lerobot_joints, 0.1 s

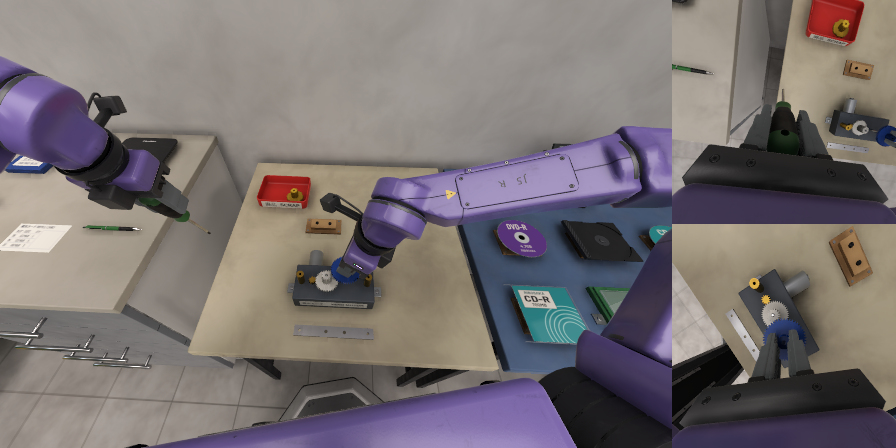R joints 134 45 59 136 88 64 7, 363 -69 128, 16 26 -95, 85 -52 0, 16. L joints 153 60 51 119 83 94 11, 460 235 254, 30 -7 -95, -20 -98 0, 35. Torso joints 666. Base. Head -8 52. Camera 125 -11 575, 61 -9 -79, -15 -99 0
{"right_j1.pos": 133.5, "right_j2.pos": 44.9, "right_j3.pos": 58.8, "right_j4.pos": 136.3, "right_j5.pos": 87.8, "right_j6.pos": 63.7, "right_j7.pos": 6.8, "right_grip.pos": 17, "left_j1.pos": 152.8, "left_j2.pos": 60.2, "left_j3.pos": 50.8, "left_j4.pos": 119.4, "left_j5.pos": 83.1, "left_j6.pos": 94.0, "left_j7.pos": 10.9, "left_grip.pos": 38, "t1.pos": 666.3, "forward.pos": 0.0, "left.pos": 0.0, "turn_left.pos": 0.0, "pan.pos": -8.4, "tilt.pos": 52.0}

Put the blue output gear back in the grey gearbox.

{"right_j1.pos": 132.6, "right_j2.pos": 45.1, "right_j3.pos": 58.5, "right_j4.pos": 136.0, "right_j5.pos": 88.0, "right_j6.pos": 63.1, "right_j7.pos": 3.5, "right_grip.pos": 0, "left_j1.pos": 152.9, "left_j2.pos": 60.1, "left_j3.pos": 50.8, "left_j4.pos": 119.4, "left_j5.pos": 83.1, "left_j6.pos": 94.0, "left_j7.pos": 10.9, "left_grip.pos": 27, "t1.pos": 666.3, "forward.pos": 0.0, "left.pos": 0.0, "turn_left.pos": 0.0, "pan.pos": -8.4, "tilt.pos": 52.0}
